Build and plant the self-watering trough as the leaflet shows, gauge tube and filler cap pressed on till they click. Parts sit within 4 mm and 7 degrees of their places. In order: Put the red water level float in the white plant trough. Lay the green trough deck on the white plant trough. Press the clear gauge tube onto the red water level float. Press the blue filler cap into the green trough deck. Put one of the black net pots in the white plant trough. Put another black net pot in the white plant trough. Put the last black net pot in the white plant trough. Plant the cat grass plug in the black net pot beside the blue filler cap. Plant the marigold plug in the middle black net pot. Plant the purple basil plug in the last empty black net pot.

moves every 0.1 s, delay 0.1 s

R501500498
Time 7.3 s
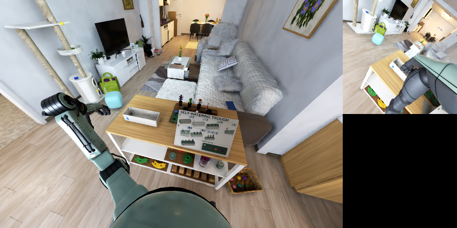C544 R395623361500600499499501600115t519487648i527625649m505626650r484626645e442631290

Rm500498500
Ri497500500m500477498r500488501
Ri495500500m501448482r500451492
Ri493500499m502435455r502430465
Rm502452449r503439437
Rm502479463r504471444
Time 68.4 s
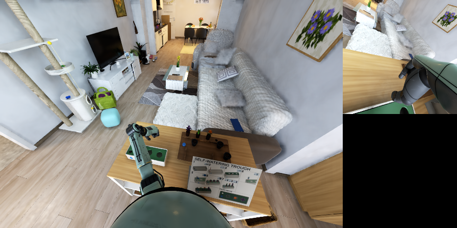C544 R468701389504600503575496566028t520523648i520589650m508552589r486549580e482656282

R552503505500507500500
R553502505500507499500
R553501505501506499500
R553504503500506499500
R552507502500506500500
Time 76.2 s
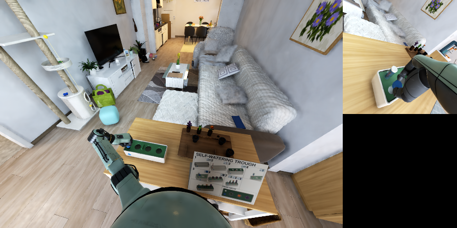C544 R414701369504600502588496548013t520534648i522578650m508554576r486551568e450640286

hold
hold
R501501498500500497500
R501503498501500494500
R501505497
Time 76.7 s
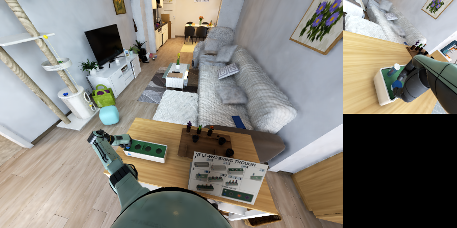C544 R414703369505600502588495548013t520534648i522578650m508554576r486551568e448639287

R501506497
R502508498
R502508498
R502508498
R502510497
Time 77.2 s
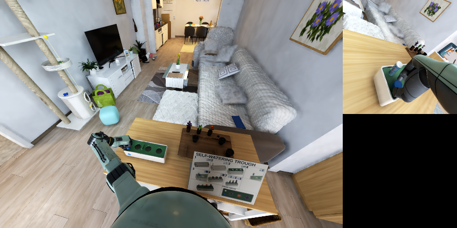C544 R414706369508600503587491548013t520534648i522578650m508554576r486551568e447637287

R502510497
R503508497499500499500
R503505497t502522493
R503501497
R503497497
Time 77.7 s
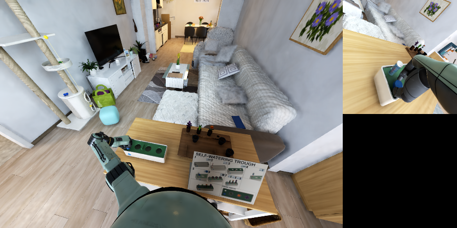C544 R413706369509600503587491548013t520534648i522578650m508554576r486551568e446637288

R502495498
R502495498
hold
hold
hold
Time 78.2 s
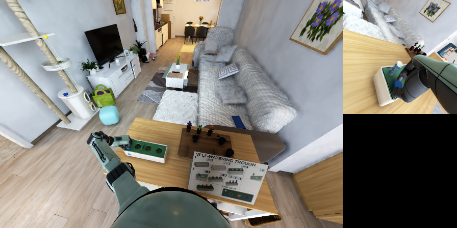C544 R414705369509600502587491548013t521534648i522578650m508554576r486551568e447637287

R502501498t500512497i501488497
R502502497t501500500i500499500
R502501497t500499500i500501500
hold
Rt500500499i500501500
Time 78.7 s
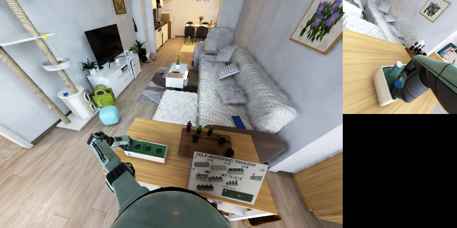C544 R414706369509600502587491548015t521532649i522579650m508554576r486551568e447637287

Ri500501500
R501493498t499496500i499505500m500500501r500500501
R503486499t499491500i499509499m500499506r500498505
R509481500500501500500t499488501i499511500m500500507r500499506
R518478502500502500500t499488501i499511500m500500507r500499506
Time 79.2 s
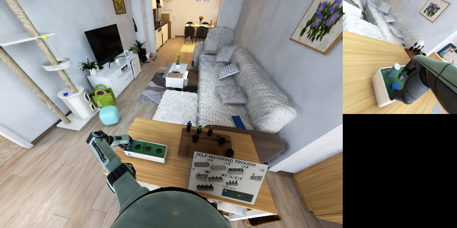C544 R416701369509600502588491547028t520524648i521588650m508554581r486550572e448638287

R531478505500503501500t500489500i499511500m500500507r500499506
R544482506500504501500t500490500i499511500r500499505
R551488508500504500500m500499505r500499504
R553494508500504499500
R552499508500504500500
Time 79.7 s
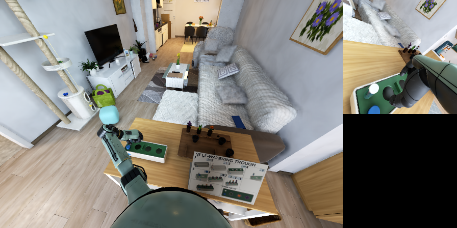C544 R438692373507600502591493541047t520511649i519602650m508553589r486549579e462648286

R552502509500505500500r500500501
R552504509501505499500
R552504508501504499500
R552503508500504500500
R552502508500505500500
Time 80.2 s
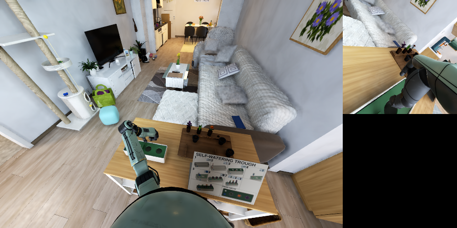C544 R465693378507600501594493534048t520510649i519602650m508553590r486549580e473652285

R552502508501505500500
R552501509501504500500
R552499508500504500500
R552498508500505500500
R552499508501505499500
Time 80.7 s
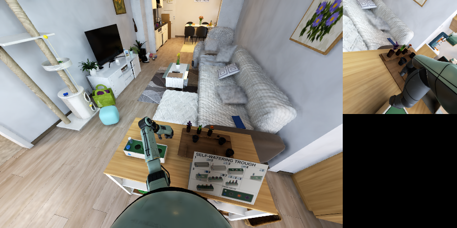C544 R494694384505600500596495526048t520510649i519602650m508553590r486549580e485655287

R552499509501504499500
R552499508500504500500
R552500509500504500500
R552502509501505500500
R551505508501505500500
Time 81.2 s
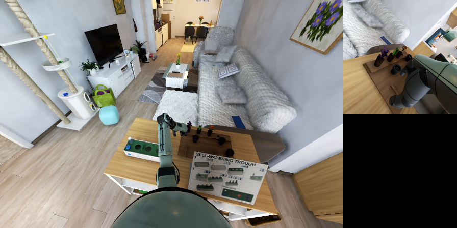C544 R523694390505600500598495518048t520510649i519602650m508553590r486549580e496653292

R551509508501504500500
R549512508501504500500
R545516507501504499500
R538518506501504499500
R524516503
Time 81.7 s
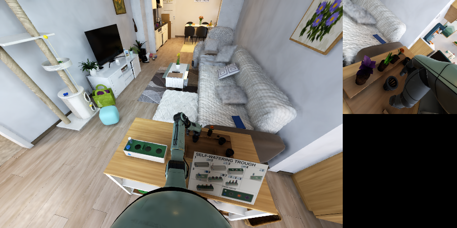C544 R550700395504600499599496510048t520510649i519602650m508553590r486549580e507649298

R512512500501501500500
R503506499
R500501498
hold
hold
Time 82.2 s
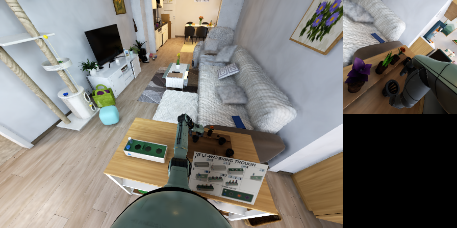C544 R555705396504600500600496508048t520510649i519602650m508553590r486549580e511647300

R499504499
R499509498
R500513498
R500516497500501500500
R500513498
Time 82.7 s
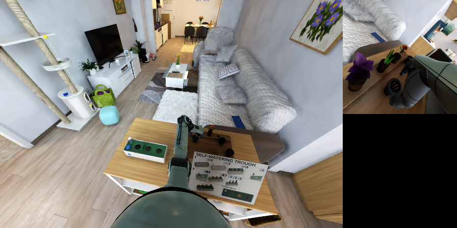C544 R555709396504600500600496508048t520510649i519602650m508553590r486549580e510646301

R500509498
R500504498
hold
hold
R500500497t500504500i500497500
Rt500505500i500496500
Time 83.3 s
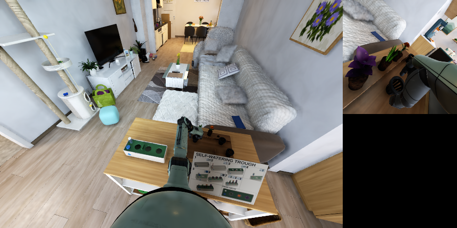C544 R555713396504600500600496507048t520510649i519602650m508553590r486549580e511646301

R500500498t500505500i500496500
Rt500505500i500496500
Rt500504500i500495500
Rt500504500i500495500
Rt500504500i500495500
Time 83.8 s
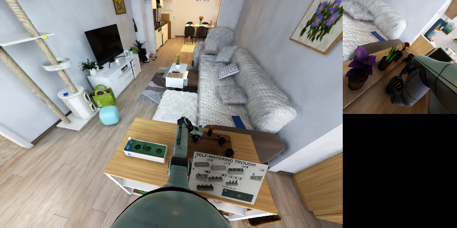C544 R555713396504600500600496507038t520517649i519596650m508553590r486549580e511646301

Rt500504500i500495500
Rt500504500i500494500
Rt500502500i500497500
Rt500507499i501493499m500500497r500500497
Rt501512498i502488498m500499496r500500496
R499493498t501512498
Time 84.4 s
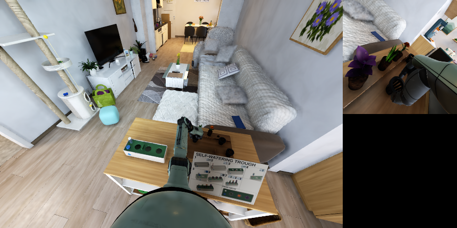C544 R555713396504600500600496507032t519520649i520591650m508553588r486549578e511646301

R496486498501499500500t501514498i501486498m500500496r500500497
R484479497501496500500m500500496r500500497
R471475496500493500500m500500496r500500497
R458477496499492500500m500500496r500501497
R450481495499492500500m500500496r500501497
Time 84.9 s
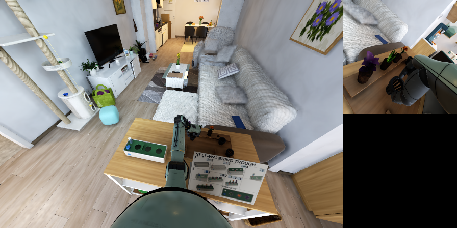C544 R543702396504600501599496516031t520521649i519589650m508552581r486549573e505650296

R447487495500492500500
R446490494500491500500m500500497r500501497
R446492493499491500500
R445493493499491500500m500501498r500501497
R445493492500491501500
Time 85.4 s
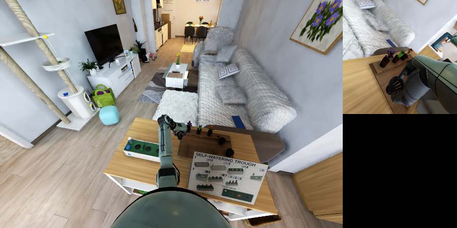C544 R516696393504600501595495530031t520521649i519589650m508552577r486551569e497654291

R446492492500492501500
R446492491499492501500
R446491490499491500500
R447489489500491500500
R448488489500491501500
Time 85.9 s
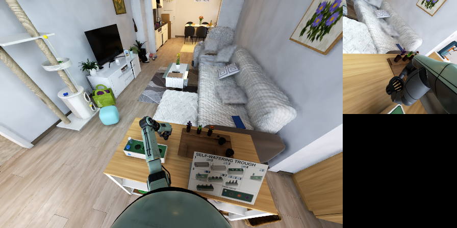C544 R483691388504600502588495547031t520521649i519589650m508553576r486551567e484655286

R448487488499491501500
R448486487500491501500
R449488486500491500500
R449490484500491500500
R449496482499492501500
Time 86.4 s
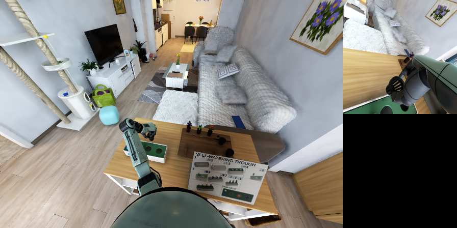C544 R457684382504600503580495560031t520521649i519589650m508553576r486551567e476654283

R450503480499492501500
R456512480500492501500
R463519482500492501500
R477519487500494500500
R489514493500497500500
